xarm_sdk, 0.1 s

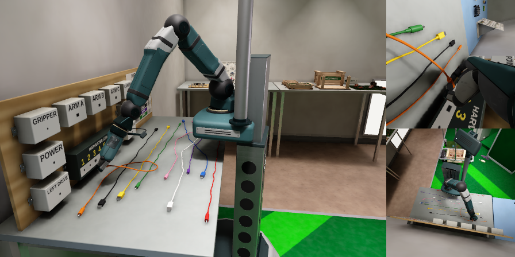R 395 455 58, 56 -8 -82, -16 96 -21, 1, tips 18 35 105, 18 58 108, 7 45 63. Base. Camera -210 1177 491, 31 -90 -31, -95 -32 -1
arm.set_servo_cartesian([395.4, 455.3, 58.5, -165.7, 31.9, -162.6])
arm.set_gripper_position(8)
arm.move_thumb(17.7, 35.3, 105.2)
arm.move_index(18.4, 57.6, 107.7)
arm.move_middle(6.7, 44.8, 62.8)
base.move(0.0, 0.0, 0.0)

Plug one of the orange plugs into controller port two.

arm.set_servo_cartesian([401.7, 456.3, 58.6, -165.1, 32.0, -162.2])
arm.set_gripper_position(0)
arm.move_thumb(17.6, 38.7, 103.4)
arm.move_index(19.2, 52.1, 105.0)
arm.move_middle(6.7, 44.9, 62.8)
